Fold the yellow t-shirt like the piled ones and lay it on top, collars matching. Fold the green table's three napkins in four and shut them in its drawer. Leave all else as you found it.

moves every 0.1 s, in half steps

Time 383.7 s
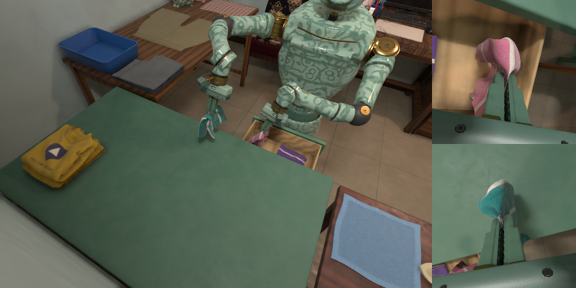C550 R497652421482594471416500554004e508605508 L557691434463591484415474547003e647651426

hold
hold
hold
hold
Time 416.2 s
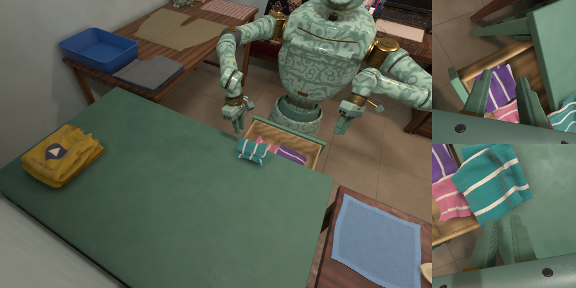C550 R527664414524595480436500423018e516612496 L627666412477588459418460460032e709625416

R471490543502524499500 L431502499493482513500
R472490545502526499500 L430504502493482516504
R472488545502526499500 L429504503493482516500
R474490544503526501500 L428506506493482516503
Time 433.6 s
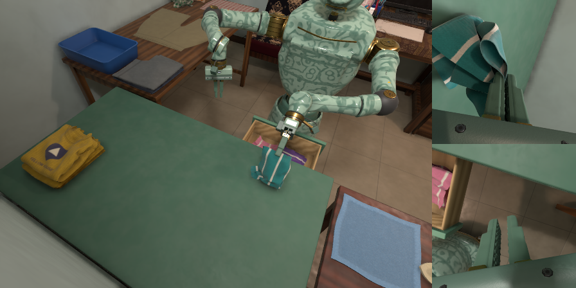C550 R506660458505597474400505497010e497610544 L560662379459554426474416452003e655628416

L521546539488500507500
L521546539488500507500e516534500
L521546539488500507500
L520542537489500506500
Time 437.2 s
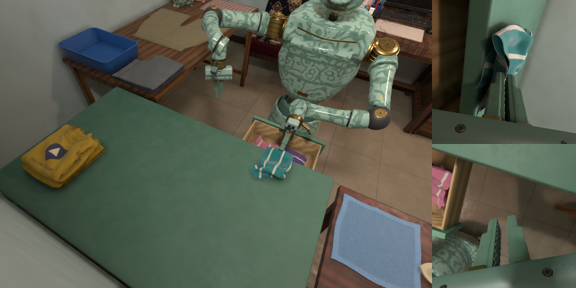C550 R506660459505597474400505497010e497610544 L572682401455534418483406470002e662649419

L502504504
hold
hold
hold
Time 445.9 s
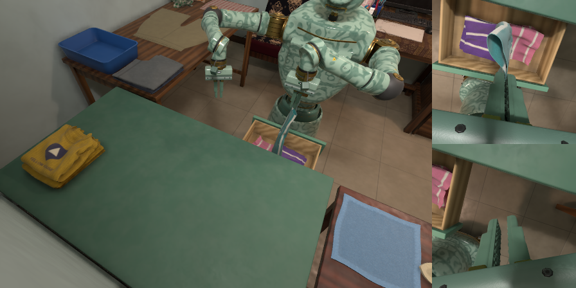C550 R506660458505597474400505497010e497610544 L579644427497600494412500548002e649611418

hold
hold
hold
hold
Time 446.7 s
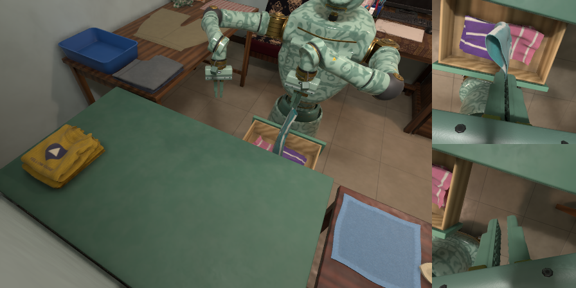C550 R506660458505597474400505497010e497610544 L579645427497600494412500548002e649611418

hold
hold
L492504507
L484510513498500501500
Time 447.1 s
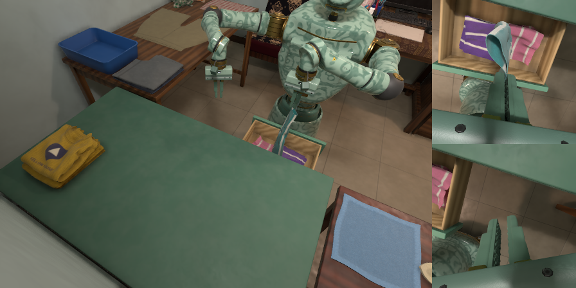C550 R506659458505597474400504497010e497610544 L578645428497600494412500548002e648611418

L479516516
L482518512498500501500
L489522508
L494526506498500501500
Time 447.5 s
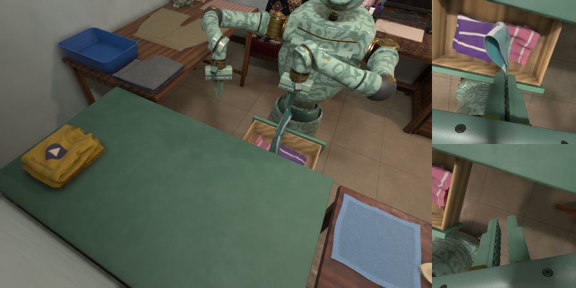C550 R506660459505597474400505497010e497610544 L575649430496600493412500548002e645614420

L503530501
L510534497
L518532492
L524528489
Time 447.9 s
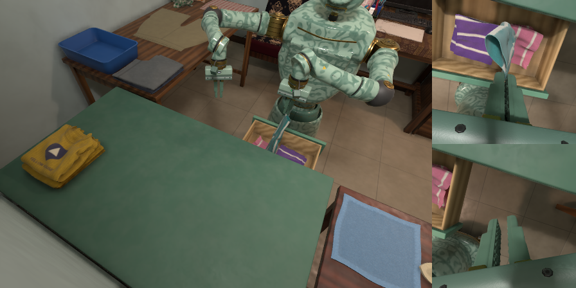C550 R506660458505597474400505497010e497610544 L576656430496600493412500548002e647620418

L531526485e530532488
L534526483
L535524481
L536524482
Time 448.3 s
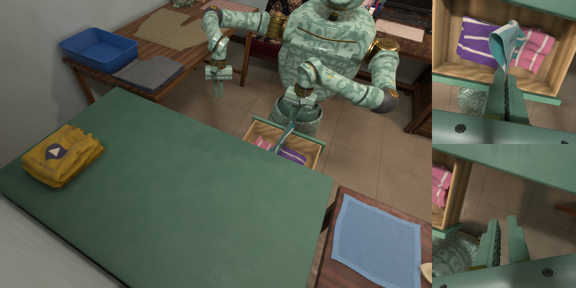C550 R506660458505597474400505497010e497610544 L583662426496600492412500547002e654626416

L536524482
L536524482
L536524482
L538526482
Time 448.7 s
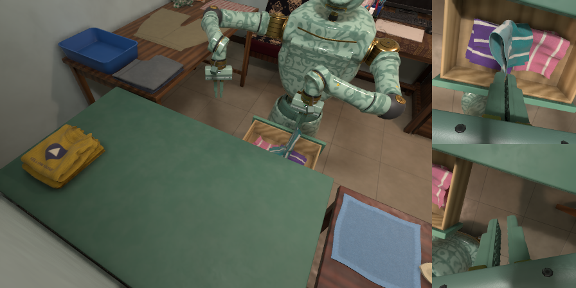C550 R506660458505597474400505497010e497610544 L590667422496600493412500548002e662630414

L535526481
L536526482
L534524483
L534524483
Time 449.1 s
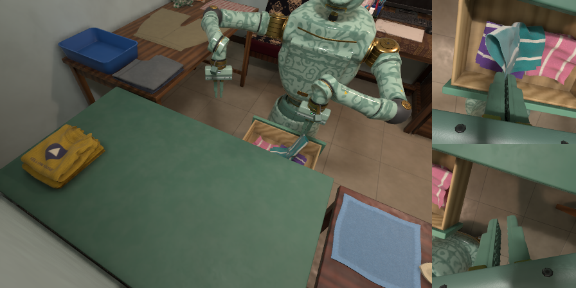C550 R506660458505597474400505497010e497610544 L598673418496600493412500548002e670635413

L532524483
L533524484
L531522485e530528504
L529522486e528526505
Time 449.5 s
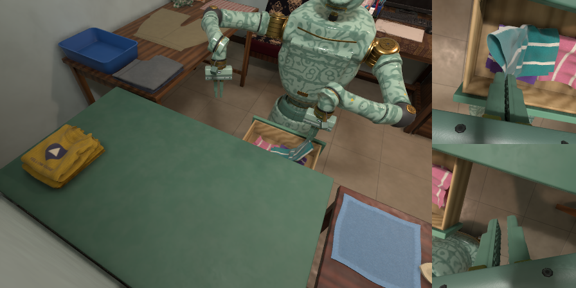C550 R506660459505597474400505497010e497610544 L604678414496600493412500548002e677640414

L525524487
L523520487
L520520491
L518520492
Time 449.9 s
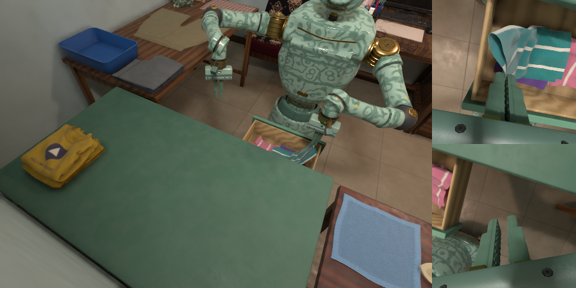C550 R506659459505597474400505497010e497610544 L609683412496600493412500547002e682644415

L515520494
L512516493
L507510496
hold
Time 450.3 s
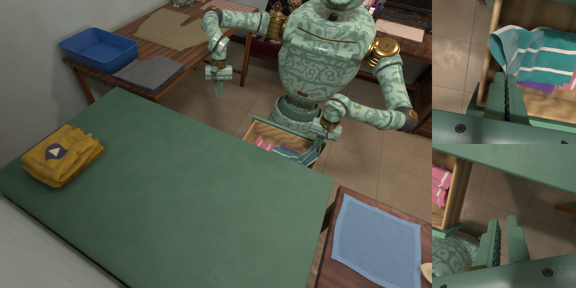C550 R506660458505597474400505497010e497610544 L611686410496600493412500547002e685647416

L501498502
hold
hold
hold
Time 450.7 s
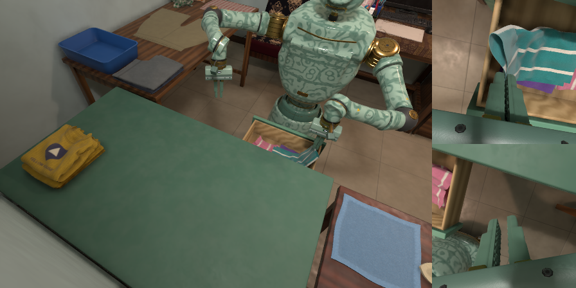C550 R506660458505597474400505497010e497610544 L612686410496600493412500548002e685647416

L496508500496500497500
L489518501494500497500
L482520505491502496500
L478518505490502494500
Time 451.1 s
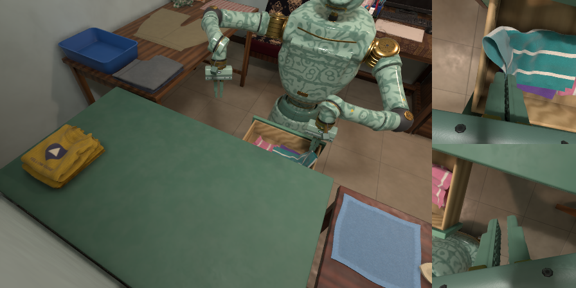C550 R506660458505597475400504497010e497610544 L609690411499599488412505548002e682648416

L473512508490500494500
L466510512490500494500
L460508515489500492500
L458508519489500492500
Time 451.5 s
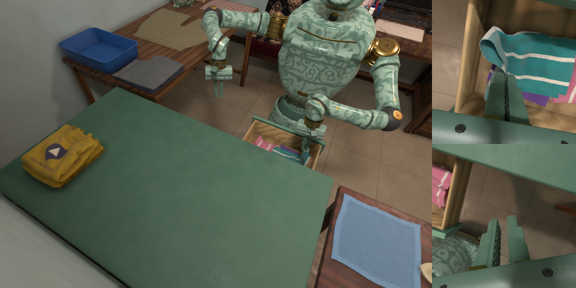C550 R506660458505597475400504497010e497610544 L601692413504598481413513547002e672648417

L457508517489500492500
L457512517490502494500e442506516
L457516517490502494500e444510519
L460520518490502494500e445510521
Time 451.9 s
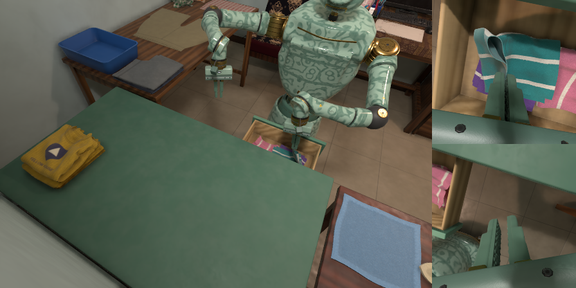C550 R506660458505597474400504497010e497610544 L592695417509596473414521547002e660649420

L461522517490502494500e449510523
L461524517492502493500
L464524518493500495500
L467526516493500495500
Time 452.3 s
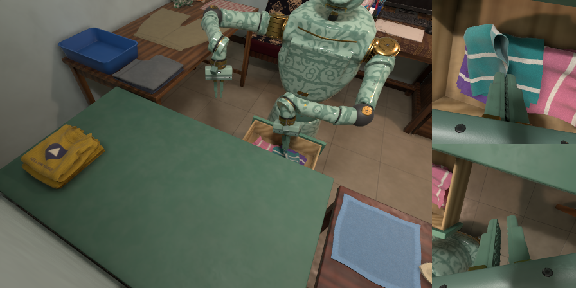C550 R506660459505597474400504497010e497610544 L584701420514594468415528546002e649650425

L468526513493500492500
L471524514495502491500
L475522512496502493500
L478522510495500496500
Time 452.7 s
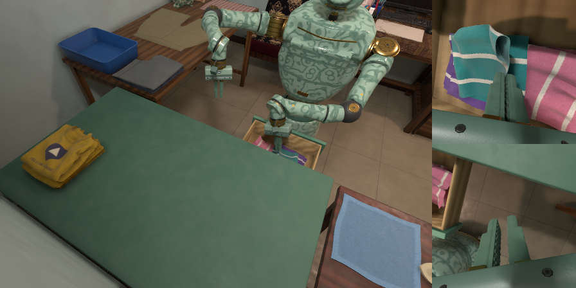C550 R506660459505597475400504497010e497610544 L578706422519592465418534545002e640652431

L482520510495500496500
L484518509497500495500
L491510505
hold
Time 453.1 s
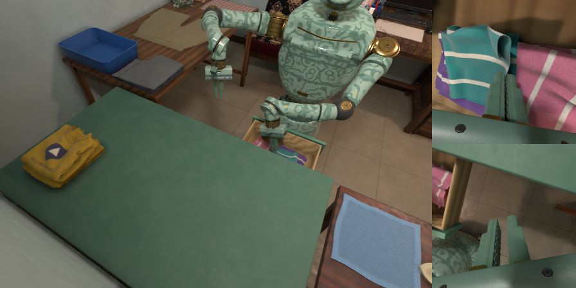C550 R506660459505597474400505497010e497610544 L575709424522590463419538544002e635653436

hold
hold
L499506503
L499514503500500500510
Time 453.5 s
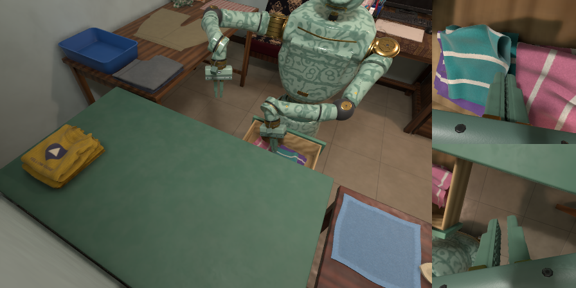C550 R506660459505597474400505497010e497610544 L575710424521591463418537544003e635654436

L498510501
L498502501498500501504
L496494505
L495490507500500500500
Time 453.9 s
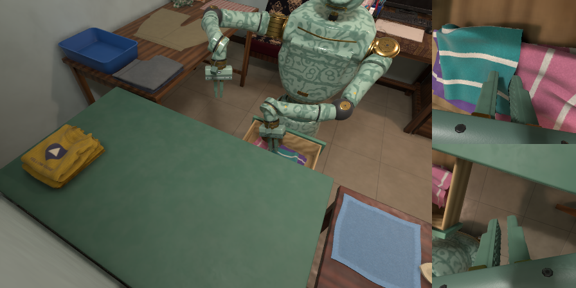C550 R506660459505597474400505497010e497610544 L574711424521590463418537544016e635654437

L491482509
L491472512501500502500
L493458516504500507500
L497448515507500512500
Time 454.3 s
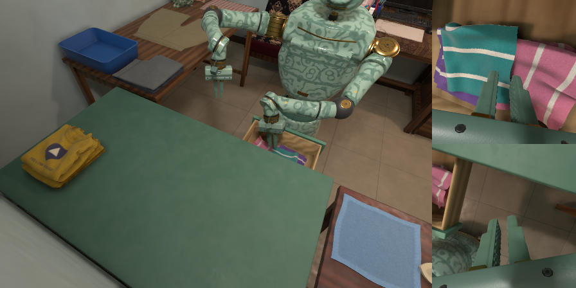C550 R506660459505597474400505497010e497610544 L573704427518592465417534545016e634652436

L504448511505498513500
L510452506504494511500
L513452502504492511500
L516448500505490513500
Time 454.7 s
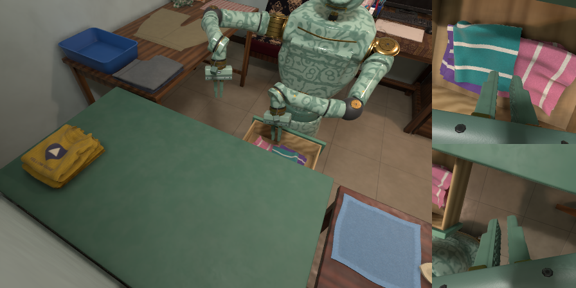C550 R506660458505597474400505497010e497610544 L574694428511594468413524542016e638647430

L521446500506490515500
L525444500505490518497
L532448501505486518497
L537454500506484515500
